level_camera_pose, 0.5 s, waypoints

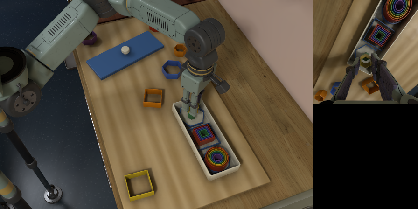R 109 738 558, 0 100 0, -62 0 -78, 29. Base. Camera 1727, 0 80 60, 100 -1 0
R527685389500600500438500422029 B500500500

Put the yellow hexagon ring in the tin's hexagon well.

R527686390500600500439500421026
